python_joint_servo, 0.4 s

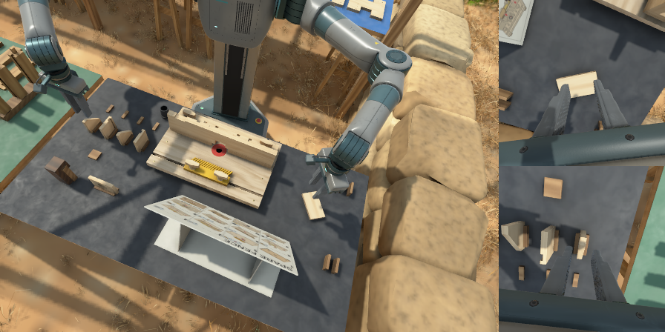R joints 98 65 -102 101 -88 85 -135, 575 -449 910, 0 0 -100, -17 -99 0, 32. L joints 100 48 -102 74 -82 87 -45, 700 415 946, -1 -1 -100, -94 -33 1, 40. Torso joints 660. Base. Camera 1116 159 1748, -49 3 -87, -18 98 13
right.servo_j([1.711, 1.141, -1.773, 1.760, -1.529, 1.483, -2.359])
right.gripper.move(0.032)
left.servo_j([1.737, 0.830, -1.779, 1.294, -1.431, 1.520, -0.786])
left.gripper.move(0.040)
torso.move(0.660)
base.move(0.000, 0.000, 0.000)

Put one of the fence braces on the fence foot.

right.servo_j([1.711, 1.140, -1.773, 1.759, -1.529, 1.483, -2.359])
left.servo_j([1.710, 0.854, -1.781, 1.224, -1.449, 1.504, -0.825])
